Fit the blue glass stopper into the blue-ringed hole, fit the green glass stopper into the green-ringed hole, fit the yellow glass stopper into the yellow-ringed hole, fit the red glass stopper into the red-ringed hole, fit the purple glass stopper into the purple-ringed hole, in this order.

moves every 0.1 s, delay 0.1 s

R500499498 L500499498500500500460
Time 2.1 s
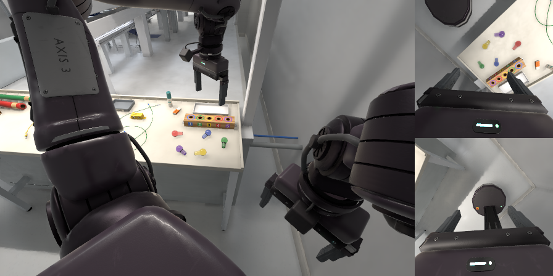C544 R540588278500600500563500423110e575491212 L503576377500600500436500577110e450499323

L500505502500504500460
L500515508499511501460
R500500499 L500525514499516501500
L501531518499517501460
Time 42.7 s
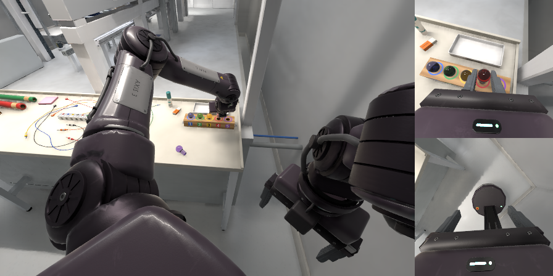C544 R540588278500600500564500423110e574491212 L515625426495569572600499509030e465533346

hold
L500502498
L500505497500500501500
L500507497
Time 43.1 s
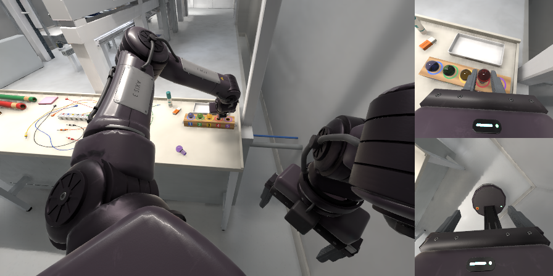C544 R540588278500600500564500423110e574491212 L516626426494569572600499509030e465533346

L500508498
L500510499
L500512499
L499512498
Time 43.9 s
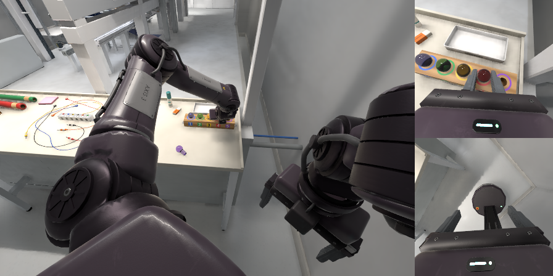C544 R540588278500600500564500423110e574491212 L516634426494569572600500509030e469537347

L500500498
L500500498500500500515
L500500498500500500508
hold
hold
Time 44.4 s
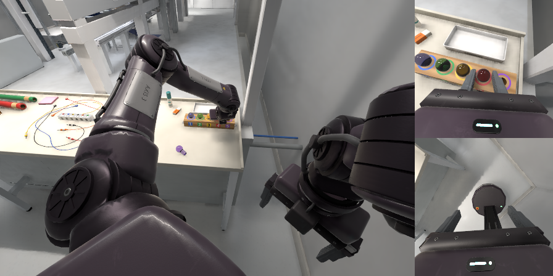C544 R540588278500600500564500423110e574492212 L516634426494569572600500509044e469537347

hold
hold
hold
hold
L499484495
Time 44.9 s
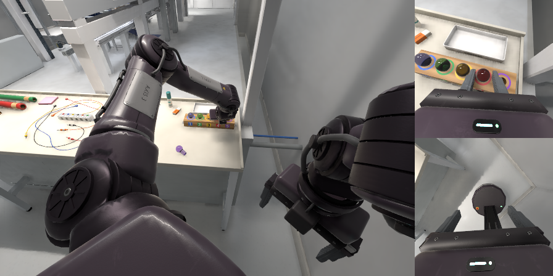C544 R540588278500600500564500423110e574491212 L516634426494569572600500509038e469537347

L498470490499500499500
L493470485494497495500
L487481481490494493500
L491490487493496495500e488492496
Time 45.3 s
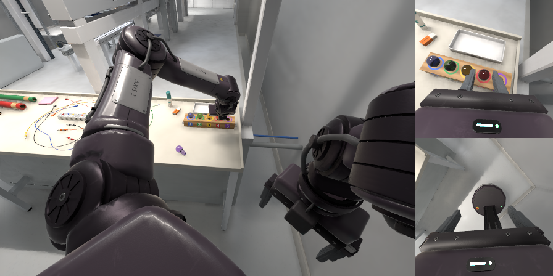C544 R540588278500600500564500423110e574491212 L514625422495572569599497510038e462532346

Le506489497
L500499499e515486497
Le516485496
L497497496498499498512e509487496
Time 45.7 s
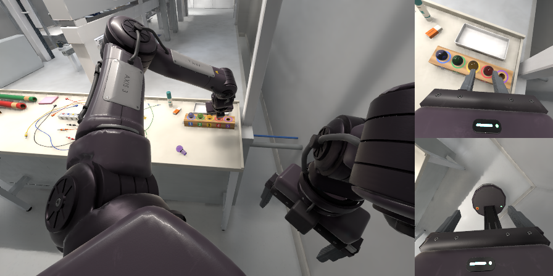C544 R540588278500600500564500423110e575491212 L512623419496577564599494514038e461527344

L486496486493496495500e487492495
L476495478489493492500
L473497475487491491500
L474498475486491492500
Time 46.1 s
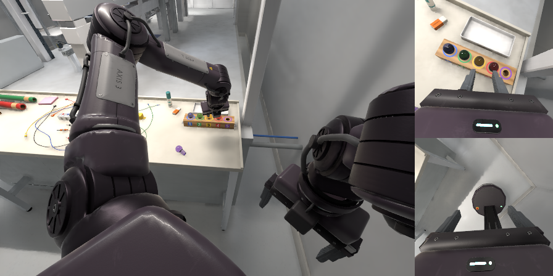C544 R540588278500600500564500423110e574491212 L506622414498582557597488521039e454523341

L475499475486491493500
L475500476486491493500
L474501475486490493500
L473502475486490494500
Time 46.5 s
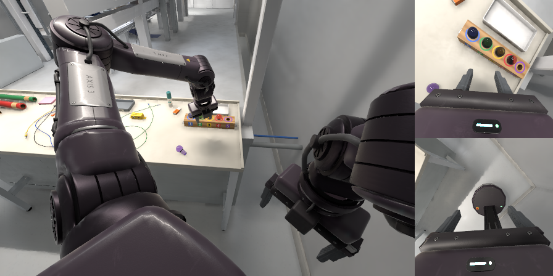C544 R540588278500600500564500423110e575492212 L496622404502593538591483537050e438528338

L472502476486490495500
L473503476485490496500e483512493
L474505475485490496500e489499492
L474506475486490497500e492493492
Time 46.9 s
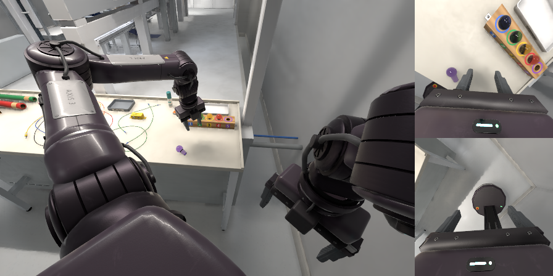C544 R540588278500600500564500423110e575492212 L485624394506598517583485554050e427536334

L474506475485490498500e493494493
L475508476485489498500
L478510479485489499500
L483511483486491499500
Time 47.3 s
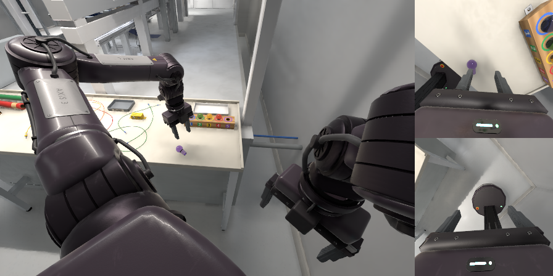C544 R540588278500600500564500423110e575492212 L474627384510599496573496569050e423533331

L491510488488493499500e507508508
L496507493492494500500e509505508
L498503496496497500500e506503505
hold
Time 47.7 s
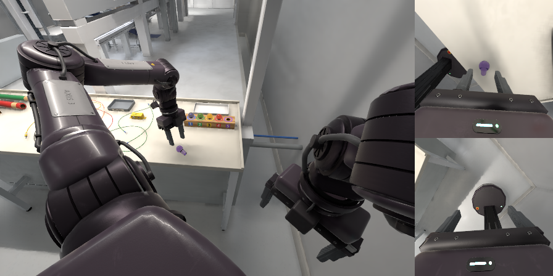C544 R540588278500600500564500423110e575492212 L469632379512597480564508577050e426535333

hold
hold
L501510497
L503521495501500501500
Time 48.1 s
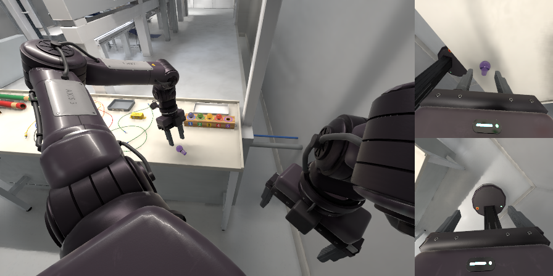C544 R540588278500600500564500423110e575491212 L469632379512597479563509577050e426535333

L502523495
L501519496501500500500
L500513497
L500506497
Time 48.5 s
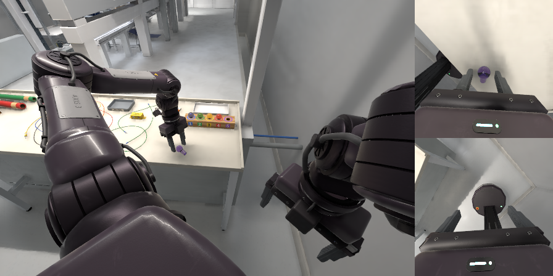C544 R540588278500600500564500423110e575491212 L470641378512597479563509577050e426540334

L500502497
hold
hold
L499498498501500500460
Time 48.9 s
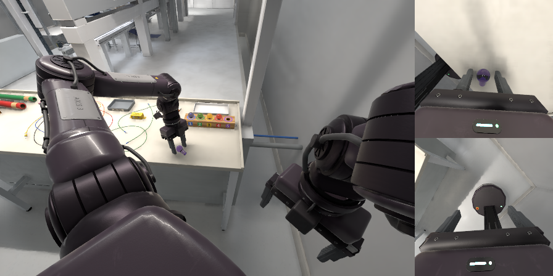C544 R540588278500600500564500423110e575491212 L470643378512597480563508577050e426542335

L499498497501500500460
L499498497500500500460
hold
L499499498500500500460
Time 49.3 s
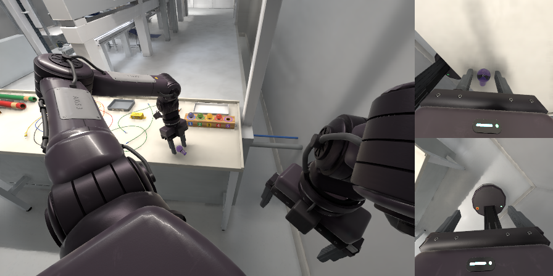C544 R540588278500600500564500423110e575491212 L470643378512597480563508577048e426541335

L499499498500500500467
hold
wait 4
L499499497
hold
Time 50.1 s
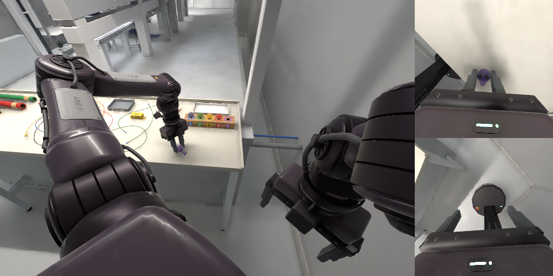C544 R540588278500600500564500423110e575491212 L470643378512597480563508577030e426542335

hold
L499490497
L499483497
L499491497
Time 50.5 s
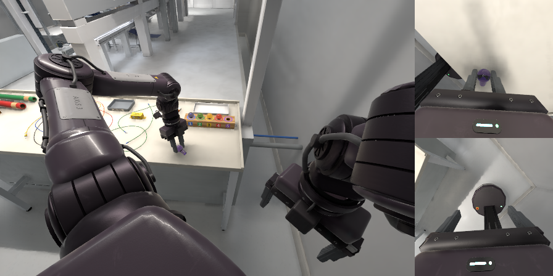C544 R540588278500600500564500423110e575491212 L470642377512597480563509577030e426540334

L499506497
L499510498
L499507499
hold
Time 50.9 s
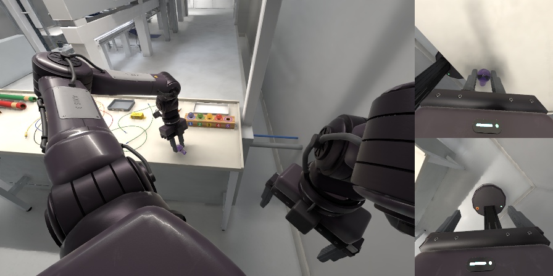C544 R540588278500600500564500423110e575491212 L470642377512597480563509577030e426541335

L500499497
hold
hold
L499499498500500500520
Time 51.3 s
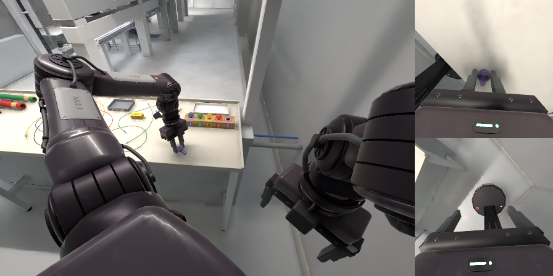C544 R540588278500600500564500423110e575491212 L470643377512597480563508577030e426541335

hold
hold
hold
hold
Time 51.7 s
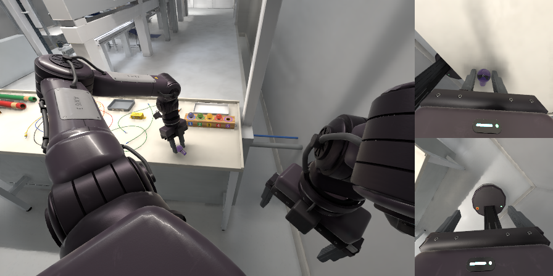C544 R540588278500600500564500423110e575491212 L470643378512597480563509577043e426542335

hold
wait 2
L499478499
L498461500501500499500
L498467500504501496500
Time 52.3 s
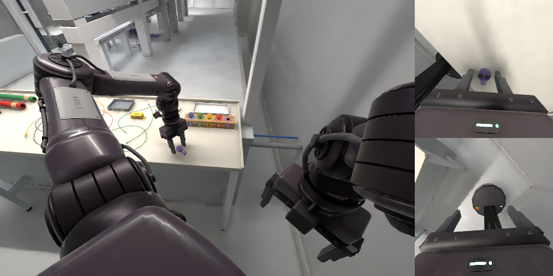C544 R540588278500600500564500423110e575491211 L470640377512597479563509577050e426539334

L498484498506502494500
L498494498505501496500
hold
hold
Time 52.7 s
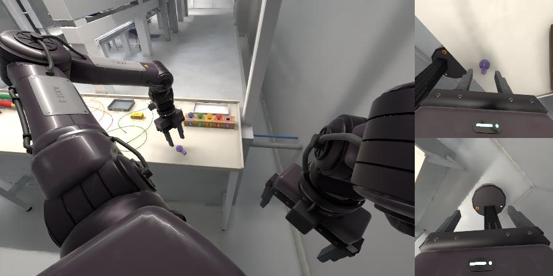C544 R540588278500600500564500423110e575491212 L469631378517597486565499576050e422530329

hold
hold
hold
L500511498
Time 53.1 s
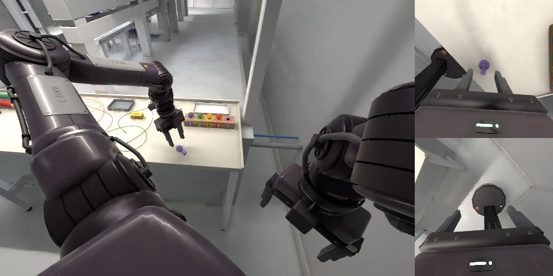C544 R540588278500600500564500423110e575491212 L469631378517597486565499576050e422530328

L501523499500501500500
L502525499499501500500
L502520498
L501513497
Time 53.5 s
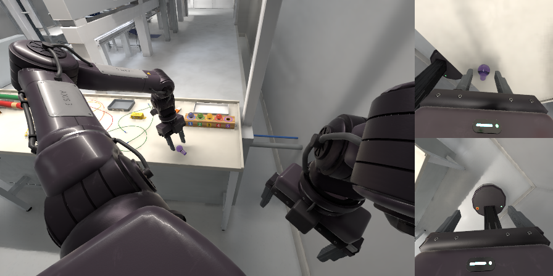C544 R540588278500600500564500423110e575491212 L470639378517597485565500576050e423535331

L500506497
L500502498
hold
hold
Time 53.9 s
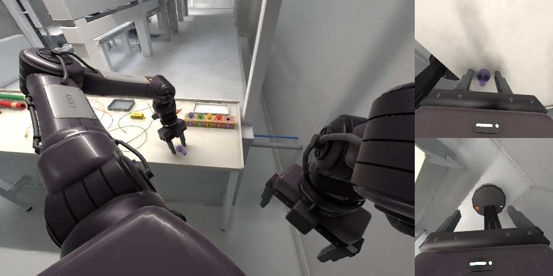C544 R540588278500600500564500423110e575491212 L470643378517597485565500576050e423538332

L499499498500500500460
L499499498500500500460
L500498498501500500460
hold
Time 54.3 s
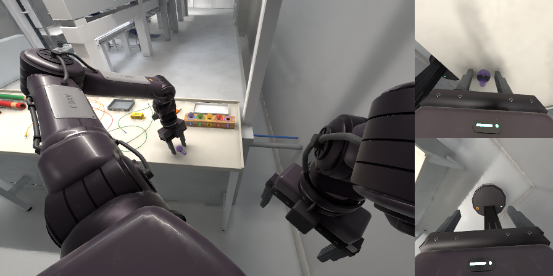C544 R540588278500600500564500423110e575491212 L470644378517597485565500576049e423538332

L499499498500500500465
hold
hold
hold
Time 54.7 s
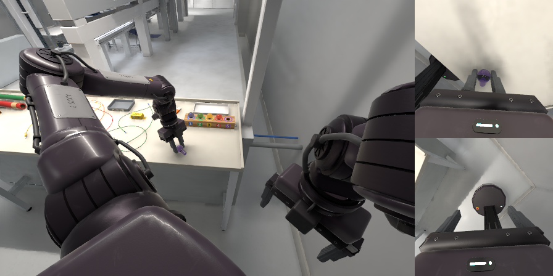C544 R540588278500600500564500423110e575491212 L470643378517597485565500576030e423538332

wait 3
L500489499
L501480499501501500500
L507477504507504499500
L514479509513508498500
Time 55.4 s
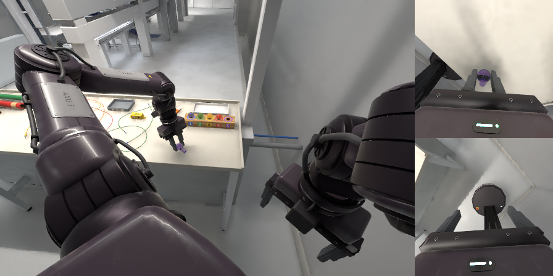C544 R540588278500600500564500423110e575491212 L470639378517597486566500575030e423535331

L519481513516510498500
L522485517517510499500
L524487519516510500500
L524489518516510500500
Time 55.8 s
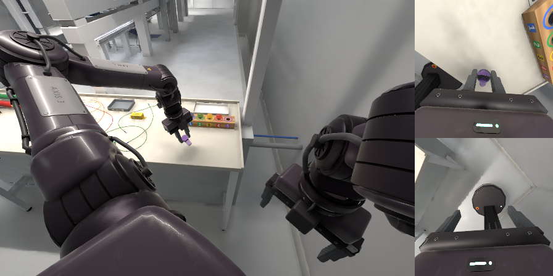C544 R540588278500600500564500423110e575491212 L478632385519598505575482563030e422530328

L524490518517510501500
L524489518517509501500
L524490518516509502500
L525491518516509503500
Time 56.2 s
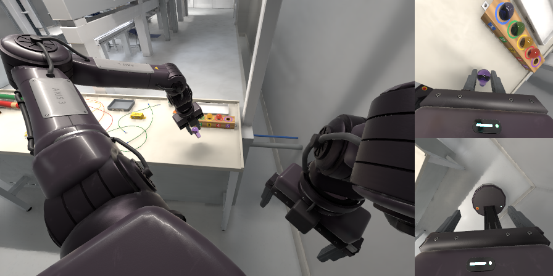C544 R540588278500600500564500423110e575491212 L489627393520594526584470545030e423532330

L525492519517509504500
L525492519517509504500
L522493517515508504500
Re499500503 L518493514513506504500e501563504
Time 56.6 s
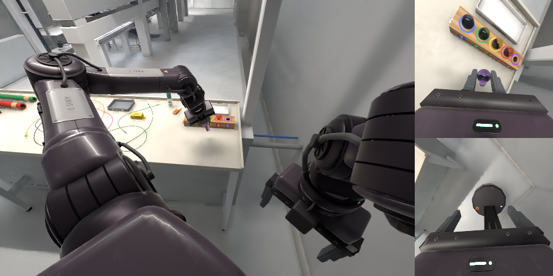C544 R540588278500600500564500423110e575491212 L500624402520586546591466524030e424542334

L516494514513505504500e507564501
L521494516515506505500e513553501
L525495517516507507500
L527494518517507508500
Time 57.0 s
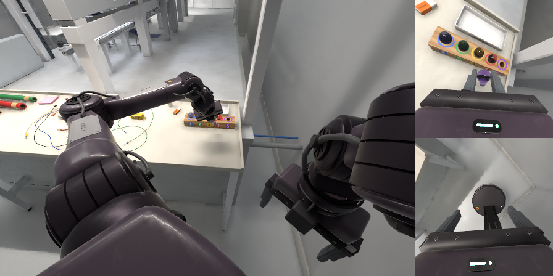C544 R540588278500600500564500423110e575492212 L509622410519577561595469509030e427567335

L527495518517506508500
L526497519517506508500
L524498518517506508500
L521501516517505508500
